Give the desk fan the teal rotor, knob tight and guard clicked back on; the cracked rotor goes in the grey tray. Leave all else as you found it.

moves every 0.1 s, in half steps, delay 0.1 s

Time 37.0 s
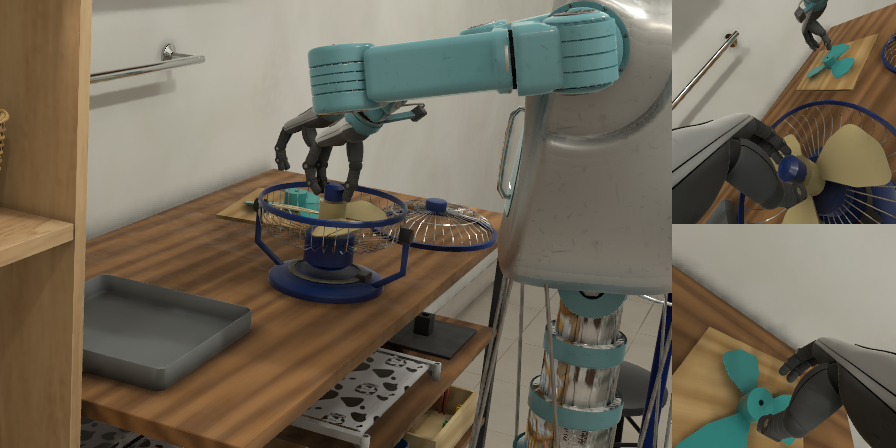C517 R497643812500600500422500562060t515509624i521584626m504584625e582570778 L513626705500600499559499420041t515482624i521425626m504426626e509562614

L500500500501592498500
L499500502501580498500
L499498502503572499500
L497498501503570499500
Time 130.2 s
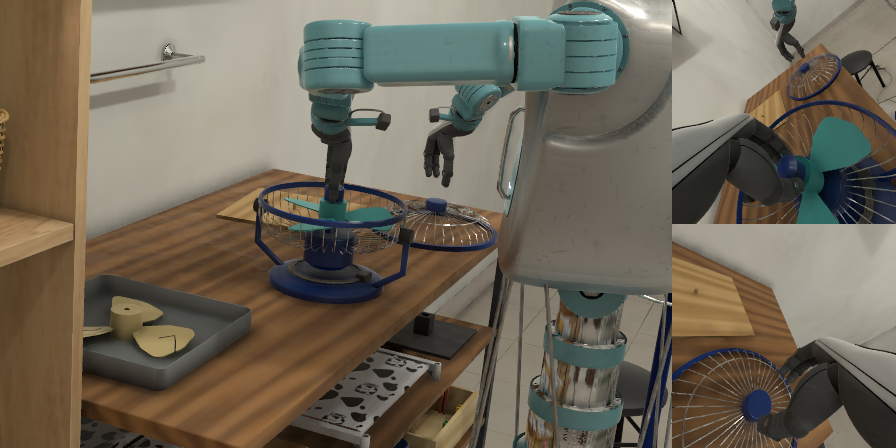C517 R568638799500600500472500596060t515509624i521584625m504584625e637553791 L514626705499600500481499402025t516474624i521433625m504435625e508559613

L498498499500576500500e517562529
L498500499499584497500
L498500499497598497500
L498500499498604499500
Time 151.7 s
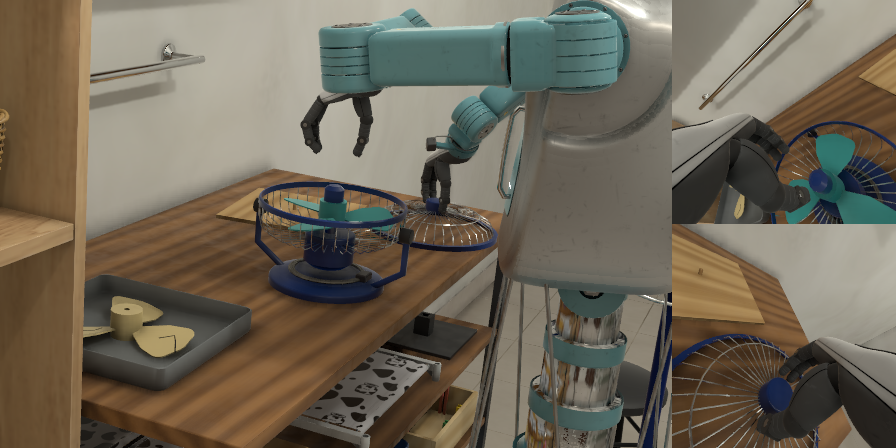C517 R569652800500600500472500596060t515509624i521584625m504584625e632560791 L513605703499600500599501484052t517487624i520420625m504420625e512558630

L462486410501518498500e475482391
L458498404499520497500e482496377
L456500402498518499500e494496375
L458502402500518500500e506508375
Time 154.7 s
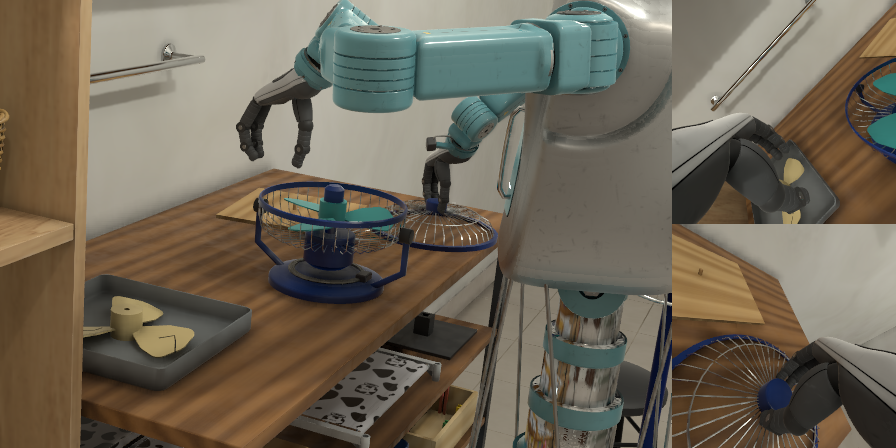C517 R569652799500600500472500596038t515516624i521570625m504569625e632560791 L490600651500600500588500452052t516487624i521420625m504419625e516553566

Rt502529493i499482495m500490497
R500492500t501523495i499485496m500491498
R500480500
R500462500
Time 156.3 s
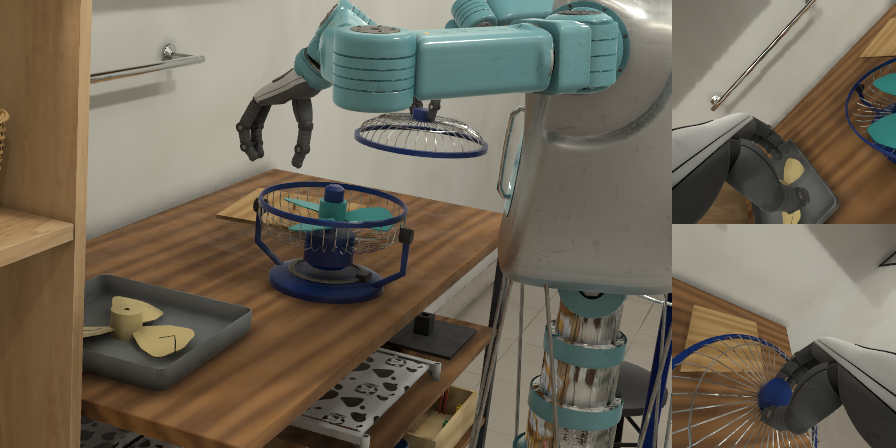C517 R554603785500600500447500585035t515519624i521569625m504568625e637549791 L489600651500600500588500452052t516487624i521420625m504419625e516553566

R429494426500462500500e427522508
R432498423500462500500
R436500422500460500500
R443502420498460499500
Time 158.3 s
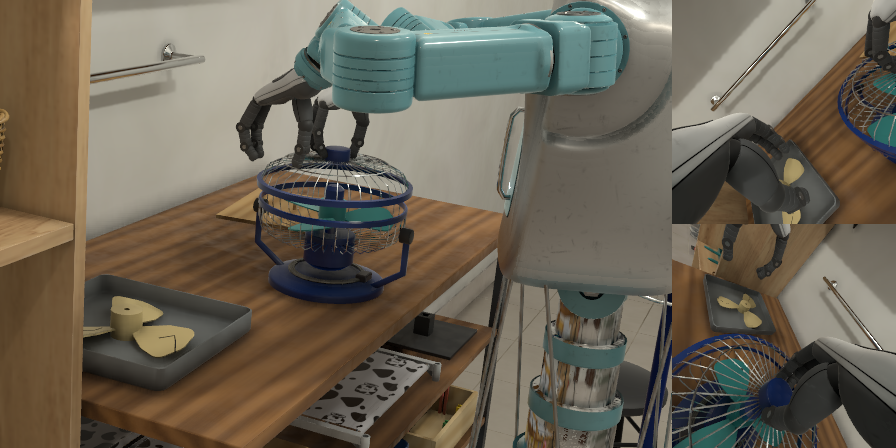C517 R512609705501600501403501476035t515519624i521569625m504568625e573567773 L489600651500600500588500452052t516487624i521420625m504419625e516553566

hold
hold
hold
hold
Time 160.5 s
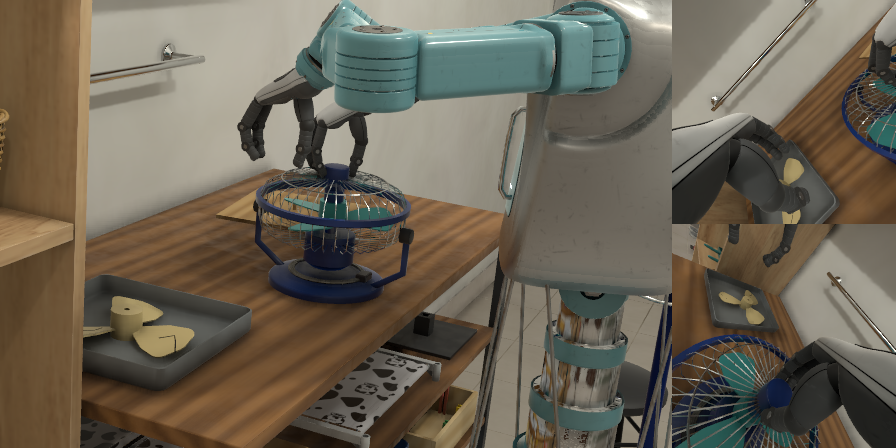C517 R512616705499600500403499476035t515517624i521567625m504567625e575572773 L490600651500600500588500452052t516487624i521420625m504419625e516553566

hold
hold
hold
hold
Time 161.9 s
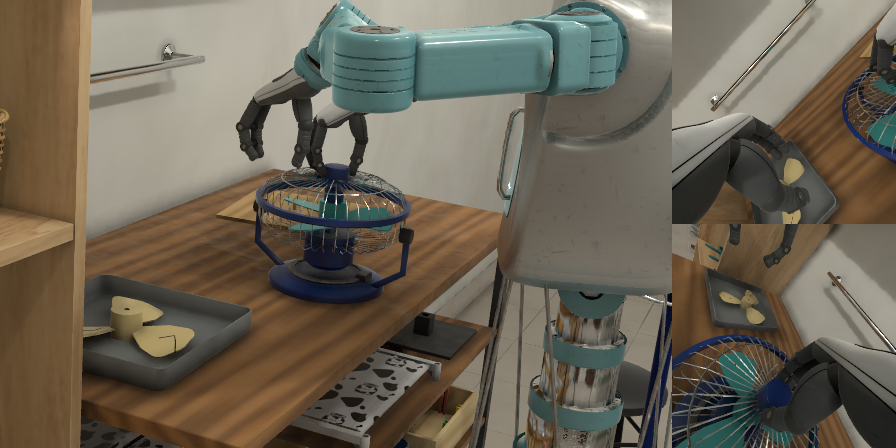C517 R512616705500600500403500476036t515517624i521568625m504568625e575571773 L489600651500600500588500452052t516487624i521420625m504419625e516553566

R502488501t500499500i500502500m500502500
R502476501t500498500i500502500m500503500
R501460503t500494500i500509500m500510500
R504446508t500490500i500514500m500515500
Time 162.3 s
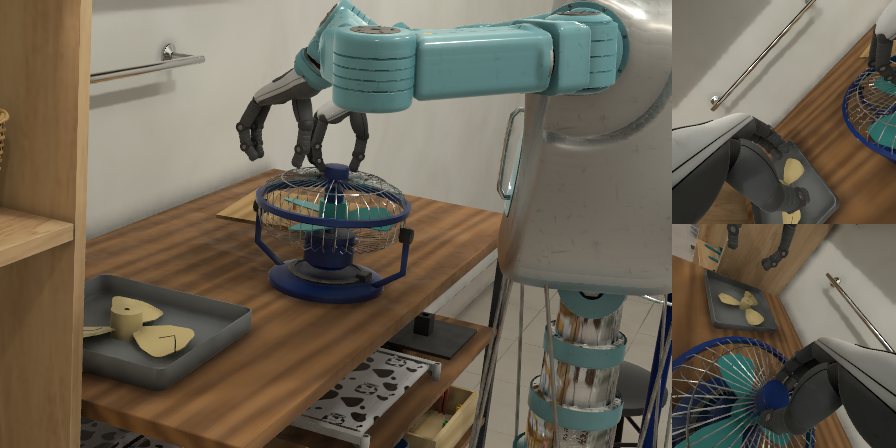C517 R513613705500600500403500476041t515515625i521571625m504570626e575570773 L489600651500600500588500452052t516487624i521420625m504419625e516553566

R515440529t500487500i500517500m500518500
R529442551i500513500m501513500
R538454567t500495500
R540466572
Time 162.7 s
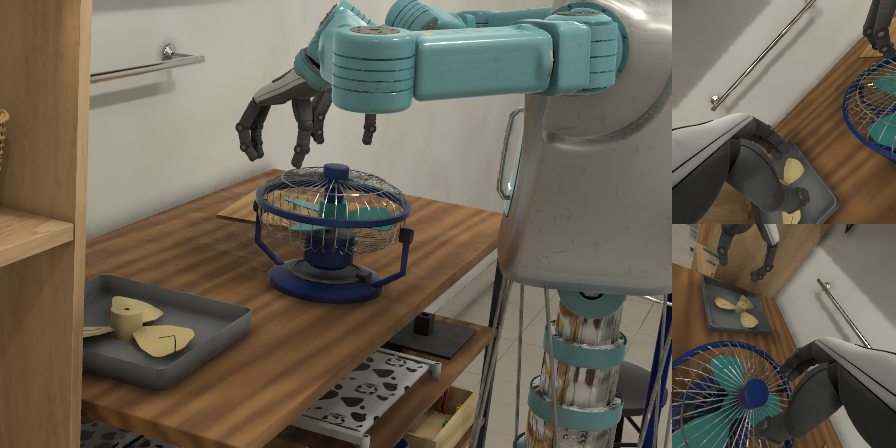C517 R516602710500600500403500476071t515503625i521588626m504589626e578563778 L489600651500600500588500452052t516487624i521420625m504419625e516553566

R537476564
R531482551
R521488537
R514494526
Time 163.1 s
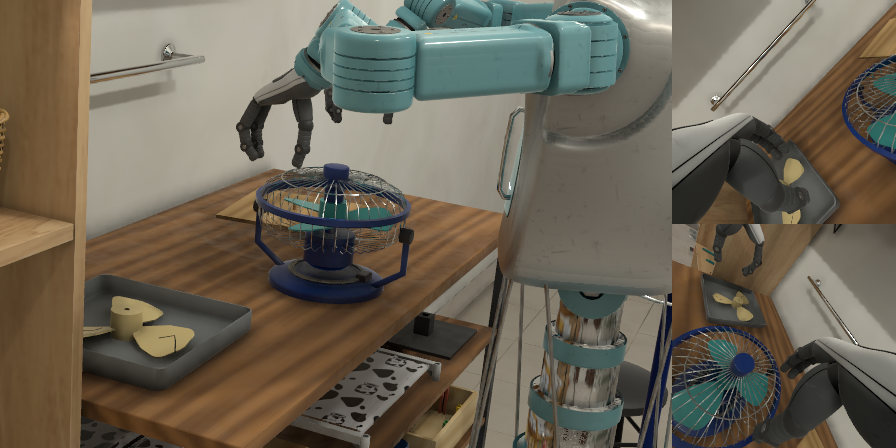C517 R523596723499600500403499476075t515501625i521591626m504591626e592559786 L490600651500600500588500452052t516487624i521420625m504419625e516553565

R506498513
hold
hold
R500500500
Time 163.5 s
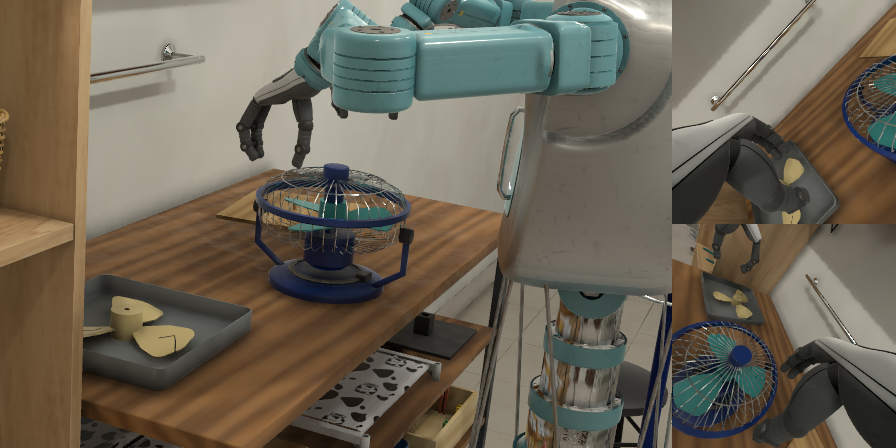C517 R525595727500600500403500476075t515501625i521591626m504591626e596558788 L490600651500600500588500452052t516487624i521420625m504419625e516553565

hold
hold
hold
hold
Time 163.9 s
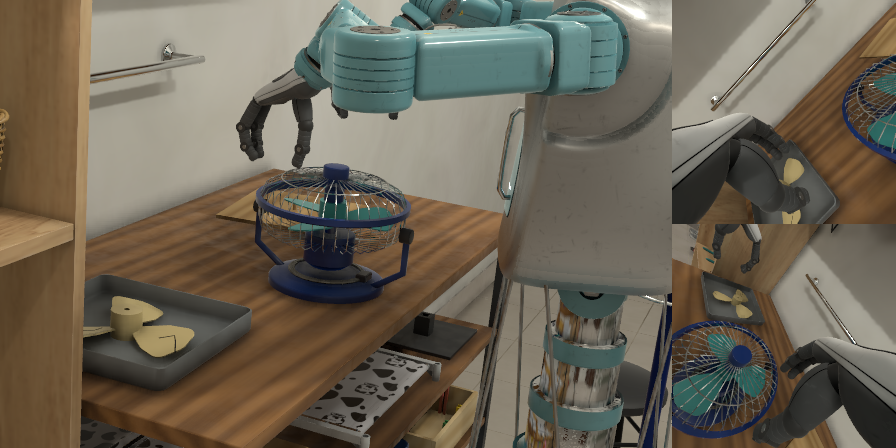C517 R525595727500600500403500476075t515501625i521591626m504591626e596558788 L490600651500600500588500452052t516487624i521420625m504419625e516553566

hold
hold
hold
hold
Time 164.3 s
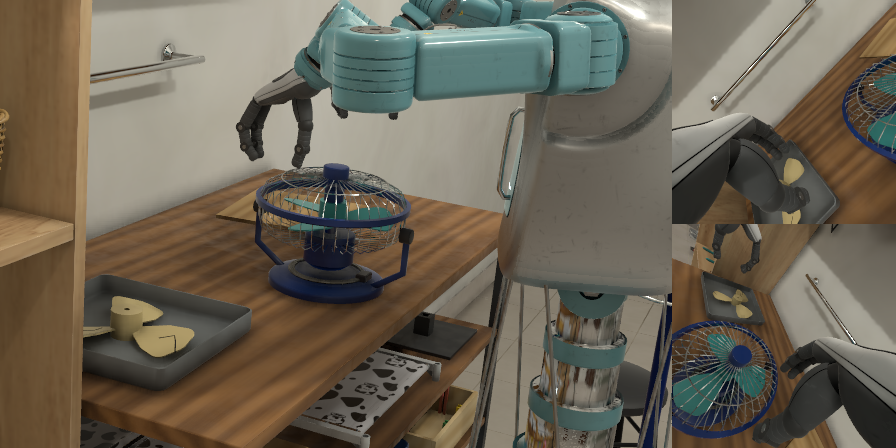C517 R525595727500600500403500476075t515501625i521591626m504591626e596558788 L489600651500600500588500452052t516487624i521420625m504419625e516553566

done
